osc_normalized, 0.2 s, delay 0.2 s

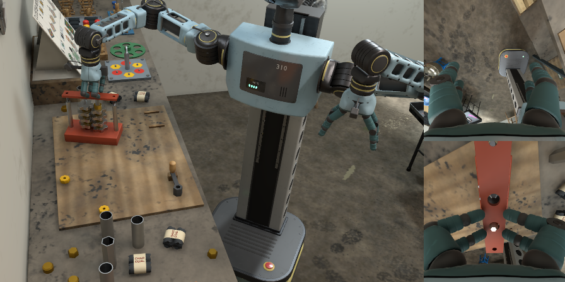R 290 -566 179, 0 0 -100, -94 -35 0, 24, tips 19 -20 108, 19 20 109, -19 20 108, -19 -20 109. L 376 293 364, 0 0 -100, 0 -100 0, 112, tips 19 66 131, 19 -66 131, -19 -66 131, -19 66 131. Base. Camera 1447 324 1051, -75 -29 -59, -40 92 6

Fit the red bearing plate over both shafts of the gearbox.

[-0.002, -0.003, -0.048, 0.000, 0.000, 0.000, 0.84, 0.000, 0.000, 0.000, 0.000, 0.000, 0.000, 0.000, 0.000, 0.000, 0.000, 0.000, 0.000, 0.000, 0.000, 0.000, 0.000, 0.000, 0.000, -1.00, 0.000, 0.000, 0.000, 0.000, 0.000, 0.000, 0.000, 0.000, 0.000, 0.000, 0.000, 0.000, 0.000, 0.000, 0.000]
